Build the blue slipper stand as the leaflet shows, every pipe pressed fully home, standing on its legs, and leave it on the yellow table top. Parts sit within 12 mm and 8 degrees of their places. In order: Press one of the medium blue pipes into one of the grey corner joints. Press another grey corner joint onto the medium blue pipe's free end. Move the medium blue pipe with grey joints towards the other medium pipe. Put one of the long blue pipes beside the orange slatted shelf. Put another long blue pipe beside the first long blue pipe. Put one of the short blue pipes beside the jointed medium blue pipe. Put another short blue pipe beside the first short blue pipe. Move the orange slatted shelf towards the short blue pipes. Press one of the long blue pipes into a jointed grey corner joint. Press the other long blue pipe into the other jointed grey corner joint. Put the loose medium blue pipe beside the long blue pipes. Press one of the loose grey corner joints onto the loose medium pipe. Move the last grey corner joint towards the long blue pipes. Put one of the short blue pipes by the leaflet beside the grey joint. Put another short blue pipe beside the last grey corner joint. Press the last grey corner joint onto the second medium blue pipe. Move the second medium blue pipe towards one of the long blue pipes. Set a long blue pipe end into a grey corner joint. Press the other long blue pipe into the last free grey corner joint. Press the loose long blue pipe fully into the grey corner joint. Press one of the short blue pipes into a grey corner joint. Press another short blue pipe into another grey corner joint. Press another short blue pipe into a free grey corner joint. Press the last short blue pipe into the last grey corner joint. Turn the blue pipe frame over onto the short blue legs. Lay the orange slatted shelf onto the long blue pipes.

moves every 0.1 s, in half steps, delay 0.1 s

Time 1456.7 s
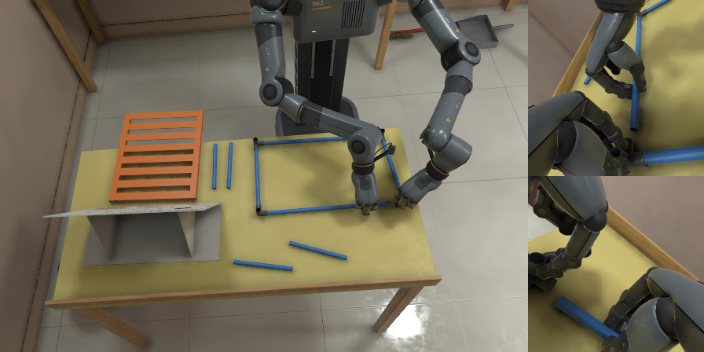C560 R562814402500600500504500400007t515531624i524554624m506555624r486543556e496777488 L591808404500600500584500554008t517466623i525441625m506442625r487459558e639760499

R510504495e502488491 Lr500499499
R512502495e505490494 L501502499500502500500
R512500495 L501502499500504500500
R510498495
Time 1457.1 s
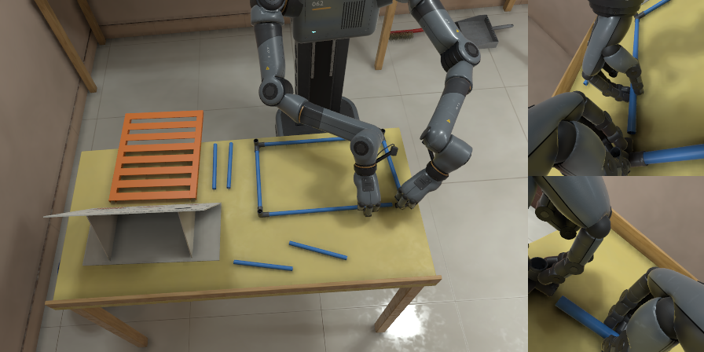C560 R564814400500600500504500400007t515531624i524554625m506555624r486543556e497775487 L592809403500600500585500553008t517466623i525441625m506442625r487458557e639760499

R507498495
hold
hold
R500498500
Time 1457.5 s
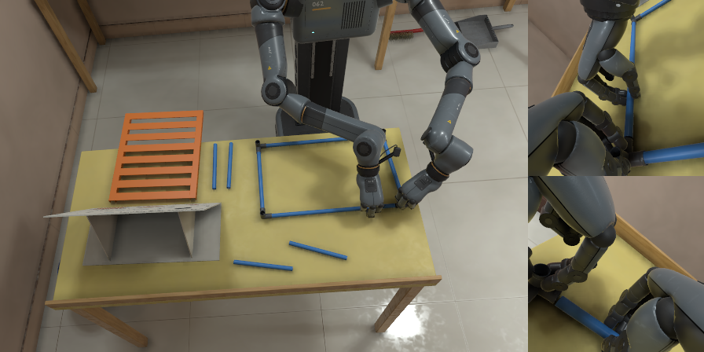C560 R565813400500600500504500400007t515531624i524554625m506555624r486543556e498774487 L592809403500600500586500552008t517466623i525441625m506442625r486458557e639760499

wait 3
Rt503525490i499487494m500490495 Lt503475490i499513495m500512494
R500500497t504527490i499486494m500489495 Lt503474490
L500500500500502500500
R503500497 Li499513495m500513494
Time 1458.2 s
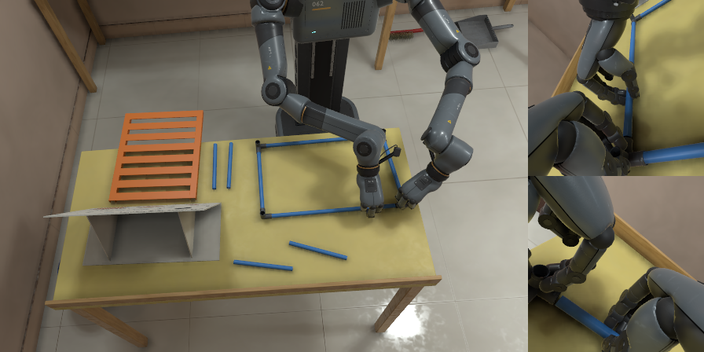C560 R565813399500600500504500400007t515531624i524554624m506555624r486543556e498774486 L592809403500600500586500551007t517465623i525442625m506442625r486458557e639760498

R503502500
R503502500
R504500501
L501502499500502500500
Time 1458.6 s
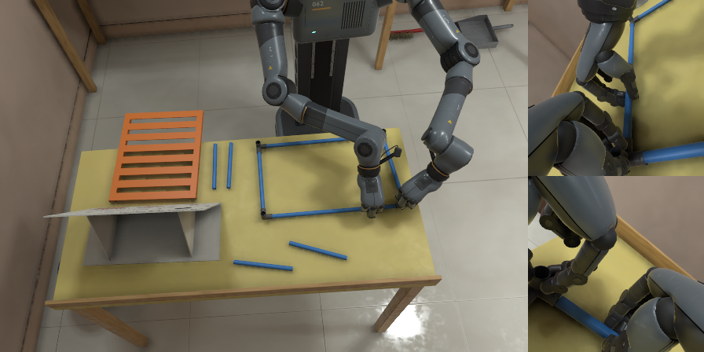C560 R566813399500600500504500400007t515532624i524554625m506555624r486543556e499773486 L592809403500600500586500551007t517465623i525442625m506442625r486458557e639760498

R503500500
hold
R503498500
hold
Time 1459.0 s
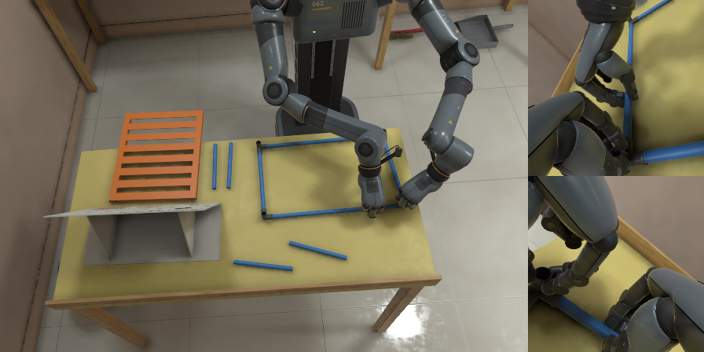C560 R566813399500600500504500400007t515532624i524554625m506555624r486543556e499773486 L592809403500600500587500550007t517465623i525442625m506442625r486458557e638760498

hold
R501500501
R501502501
R501504501
R500504500
L499500499
R501502499
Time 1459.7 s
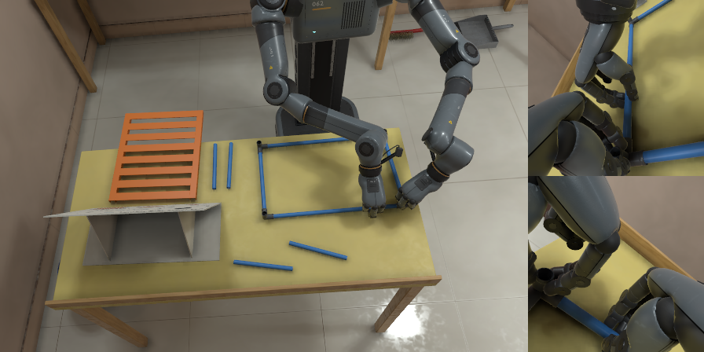C560 R566813399500600500504500400007t515532624i524554625m506555625r486543556e499773486 L592809403500600500587500550007t517465623i525442625m506442625r486458557e638760498

R501500499
L500502500500502500500
R504500501
R507500501 L500500500500502500500
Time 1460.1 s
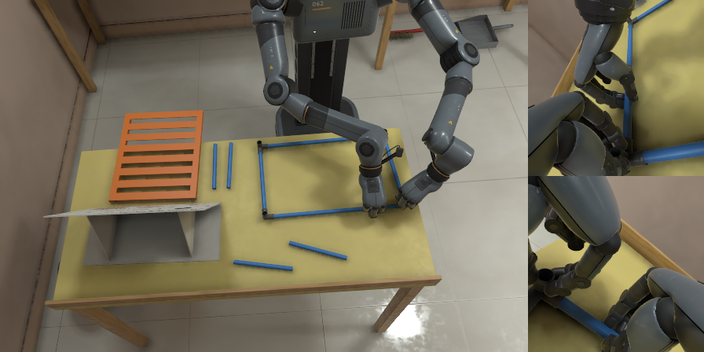C560 R567813399500600500504500400007t515532624i524554625m506555625r486543556e500773486 L592809403500600500587500549007t517465623i525442625m506442625r486458557e638760498

R510502501
R507502501 L500502500500502500500
R507502501
hold
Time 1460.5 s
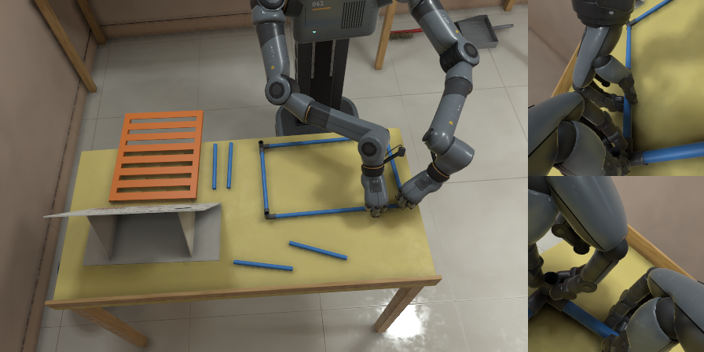C560 R568813399500600500504500400007t515532624i524554625m506555625r486543556e501773486 L592809403500600499588500548007t517465623i525442625m506442625r486458557e638760498

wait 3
Rt505530488i499484493m500487493 Lt504471487i499515494m500515492
R503502500t505531487m500486492 L499504499t504470486
R507502501 L499508499503502500500
R510500501 L499512499
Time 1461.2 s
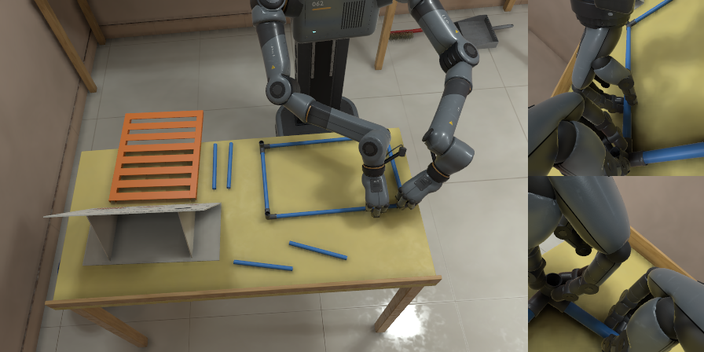C560 R569813400500600500504500400006t515532623i524554625m506555624r486543556e502773486 L592809403500600500588500548007t517465623i524442624m506442624r486458557e637759497

R508500500 L499512499500502500500
R508502500 L497514500
R513500501
R516500501 L496512499
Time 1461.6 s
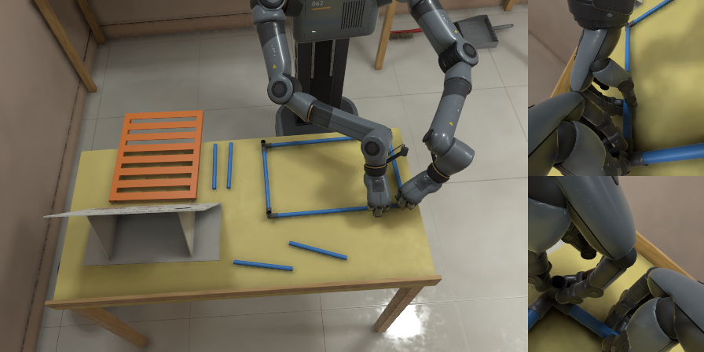C560 R570813400500600500503500400006t515532623i524554625m506555624r486543556e503772486 L592809403500600499588500547007t516466623i524443624m506442624r486458557e637760497

R516500501 L494512500
R516500501
R516500501
L494512500
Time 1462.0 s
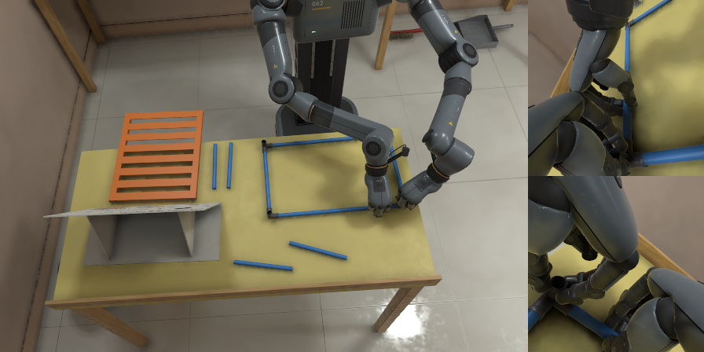C560 R571813400499600500503500400006t514532623i524554625m506555624r486543556e504772486 L592809403500600499588500547007t516467624i524444624m506443624r486458557e637760497

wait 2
R510500501 L494512500
R504500501t508531487 L496512502
R500500500 L499510501t506468486i499512496m500513494
R493500499 L501508501
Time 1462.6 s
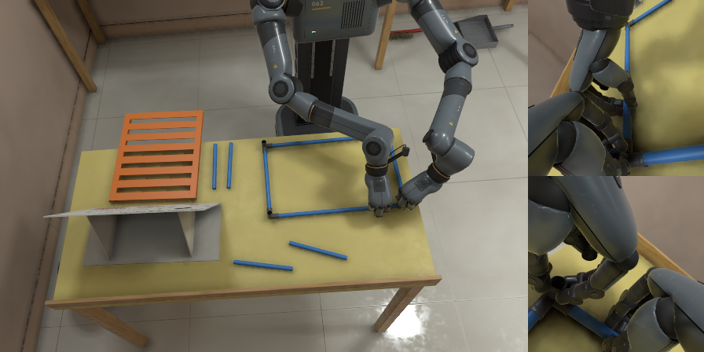C560 R571813400500600500503500400006t515532623i524554625m506555624r486543556e503772486 L592809403500600499588500547007t516467623i524444624m506443624r486458557e637760497

R489500498
R489500498 L503508500
Li499515493m500515492
R491500498
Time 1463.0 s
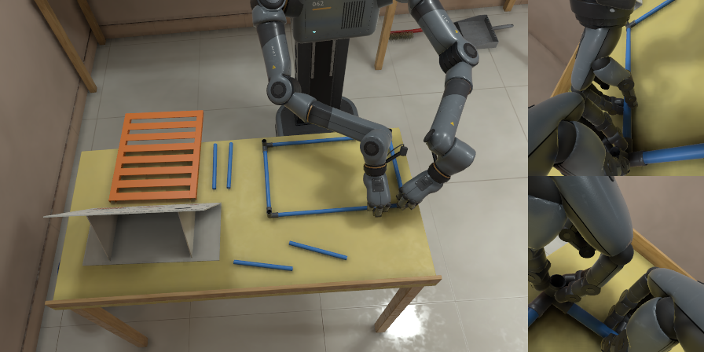C560 R570813400501600500504500400006t516532624i524554625m506555624r486543556e502773486 L592809403499600499588501547007t517465623i524442625m506441625r486458557e637760497

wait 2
Rt504523492i499487495m500490495 Lt504477491i499511496m500512494
Rt501508498i500496498m500496498 Lt501492498i500504499m500504499
Rt500499500i500501500m500501500 Lt500501500i500499500m500499500
Rt500499500i500501500 Lt500501500m500499500
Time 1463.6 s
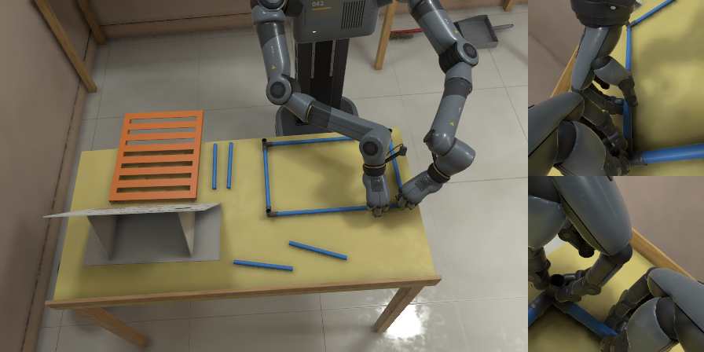C560 R570813400501600500504500400008t516531624i524555625m506555624r486543556e502773486 L592809403499600499589501546008t517465623i525441625m506441625r486458557e637760497

Rt500499500i500502500m500502500 Lt500502500i500499500m500498500
Rt500499500i500502500m500502500 L504508501t500502500i500499500m500498500
Rt500496499i501507500m500507500r500499502 Lt500506500i500495500m500495500r500501501
R501500499t500490499i501513500m500512500r500499505 L504506501t500511500i501488499m500489499r500501505
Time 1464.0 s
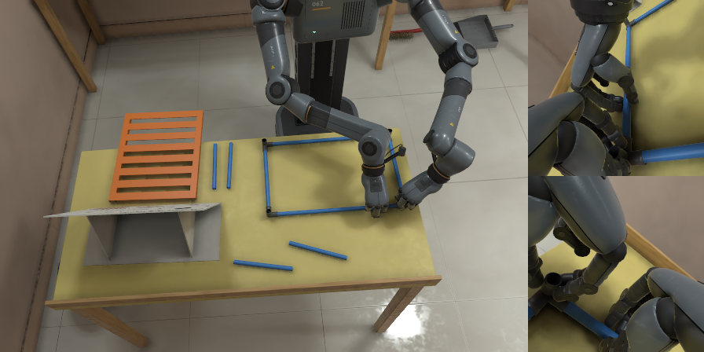C560 R569813400500600500504500400013t517528624i524557625m506557624r486543556e501773486 L592809403500600500588501547013t517468623i525439625m506438625r487458557e637760497

Rt500489499i501514500m500514500r500499505 Li501486499r500502506
R503500500t500495500r500499505 L503504500i501486500m500494500r500502506
Rt500500501r500499505 Li501489500r500501505
Rr500499504
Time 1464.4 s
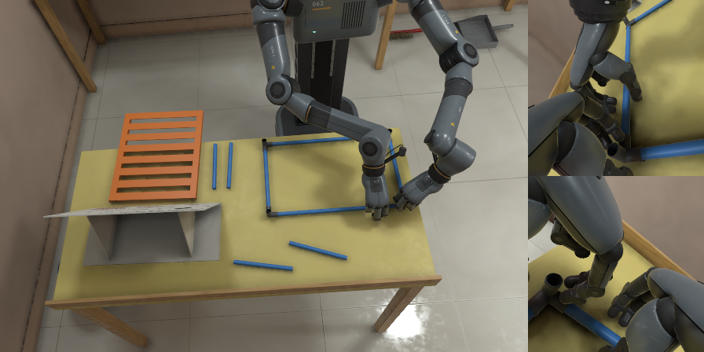C560 R569813400500600500504500400036t517519623i526572625m506572624r487541562e502773486 L593810403500600500588500547034t517478623i526426624m506428624r487460564e638760498

R499500499t500502500r500499503 L499502499i500496501r500499502
R499494499
R497484500 Li500501501r500500501
R499468501 Li500504501
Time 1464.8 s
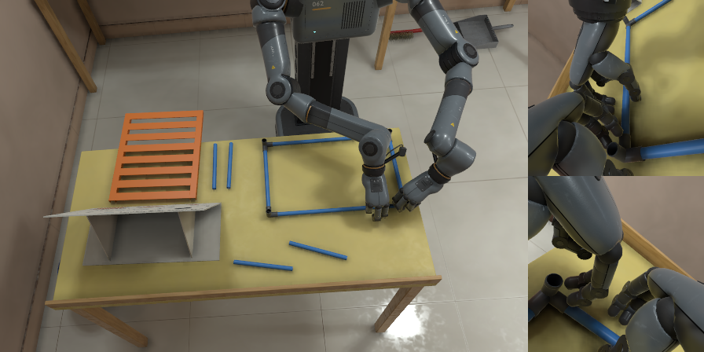C560 R569812399500600500504500400035t517521624i526572625m506572624r487540566e501773486 L593810403500600500588500547037t516479623i526422624m506428625r487460566e637760498

R500456506t500502500i500497500m500498500e491486489 L500500500i499505500
R500448518t500503500i500498500m500499500e478486488 L500494500i499506500
R498452538t501510498i500495499m500496499r500500498e473496494 L500484500
R498456562t500501500i500498500m500499500r500500501 L500466503
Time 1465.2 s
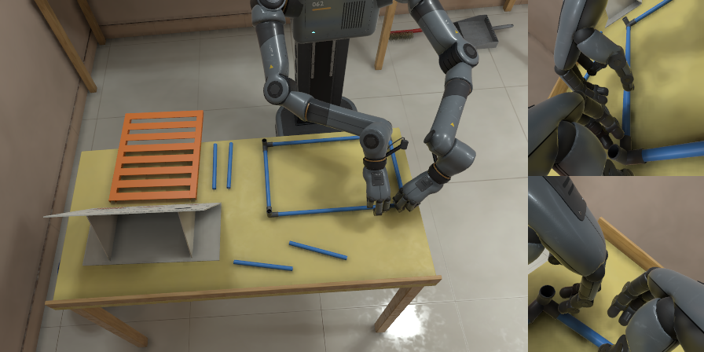C560 R569803402500600500504500400031t517524623i526570625m506571624r487540566e497771484 L593809403500600500588500547035t516479623i526427625m506428625r487460567e638759497

R498462581t500506499i500496499m500496499r500500499 L499454510
R495468592t500496501i500501500m500500501r500500501 L497454527e532484515
R497472596t500497501r500500501e468518515 L496460547i500499500
R497480599e471518514 L496474574
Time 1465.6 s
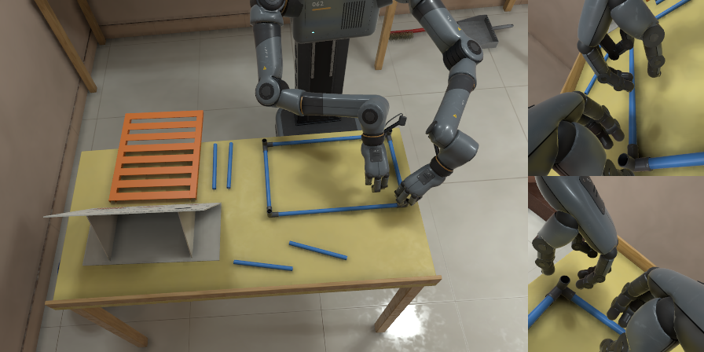C560 R568795420501600499504499400025t517527623i525568624m506569624r487540566e490776488 L592800407500600500588500547034t516479623i526428625m506428625r487460567e644757501

R497490599e480526520 L496486595
R497504599e485532526 L495494605
R497514599 L495496608
R497524599 L493498609
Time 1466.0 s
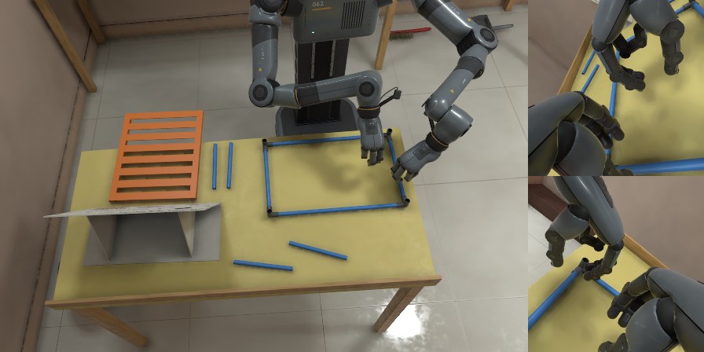C560 R568794441501600499504499400029t517524624i526569624m506569625r487540567e486782493 L591797427500600499588500547035t516479623i526428625m506428625r487460567e658758516

R498528598 L493496609
R498528589 L493496609
R499524577e491520525 L495498608
R499518555 L494498599
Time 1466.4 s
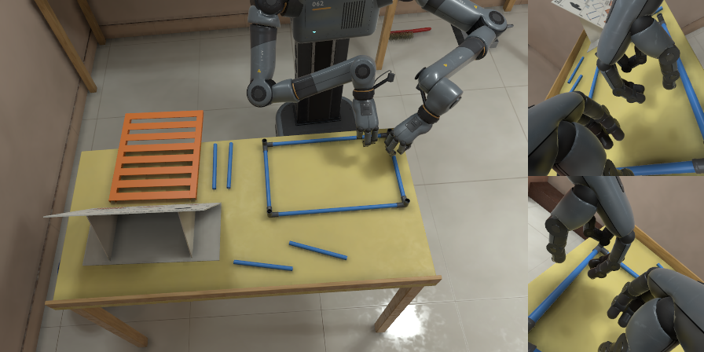C560 R567799461501600499504499400029t517524624i526569624m506569625r487540567e483789500 L590796451500600499588500547035t516479623i526428625m506428625r487460567e668754533

R500510533 L495498584
R501506514 L496500558503498500500
L498500536
L499500516
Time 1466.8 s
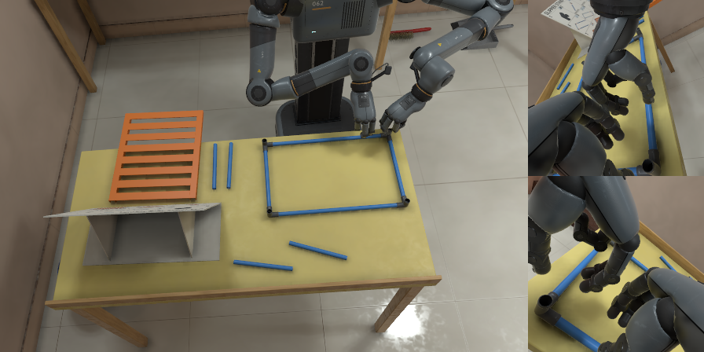C560 R567801467500600500504500400029t517524624i526569624m506569625r487540567e483790501 L589796467500600500588500548035t516479623i526428625m506428625r487460567e672749542

hold
hold
hold
hold
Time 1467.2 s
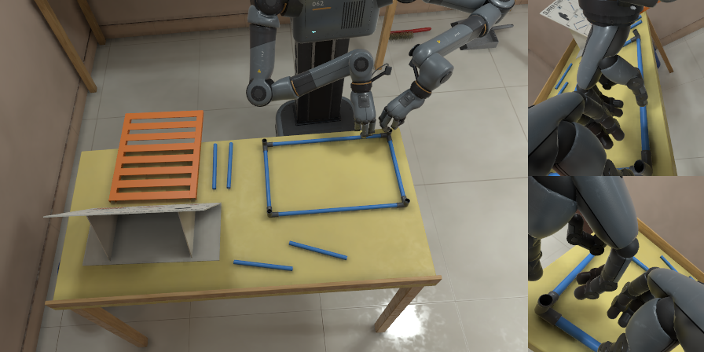C560 R567801467500600500504500400029t517524624i526569624m506569625r487540567e483790501 L589796468500600500588500548035t516479623i526428625m506428625r487460567e672749543

L499498501
R499500501
hold
hold
hold
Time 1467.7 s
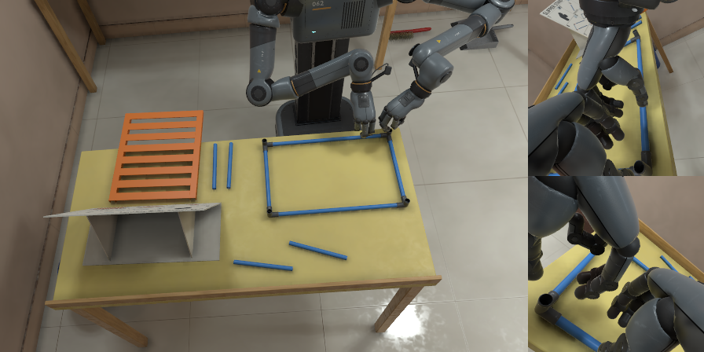C560 R567801467500600500504500400029t517524624i526569624m506569625r487540567e483790502 L589796468500600500588500548035t516479623i526428625m506428625r487460567e672749543

R500506500 L501506501
R501514501 L502512504
R503526503500498500500 L500522506
R502532504 L500530506
R500536503 L500536506
